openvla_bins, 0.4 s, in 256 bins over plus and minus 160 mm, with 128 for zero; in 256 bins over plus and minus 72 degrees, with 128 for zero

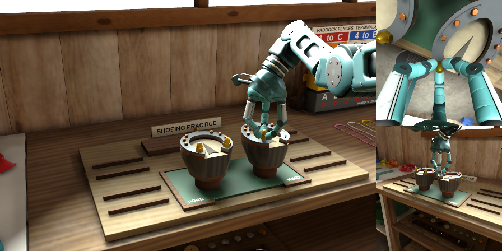R 190 18 958, 0 92 38, 95 -12 29, 11, tips 0 -13 151, 12 7 151, -12 7 151. Base. Camera 1417, 0 -92 -38

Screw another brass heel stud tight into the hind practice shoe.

128 130 129 128 128 128 13 128 128 128 128 128 128 128 128 128 128 128 128
